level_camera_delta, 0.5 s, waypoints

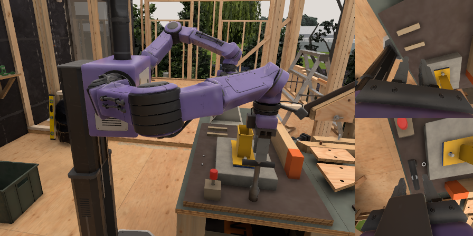R 240 322 608, 1 100 0, 18 0 98, 42. L 228 291 1119, -13 98 -15, 76 0 -65, 27. Base. Camera 504, 0 34 94, 100 -1 0

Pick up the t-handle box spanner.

R500538501500500500500 L500500500 B500500500
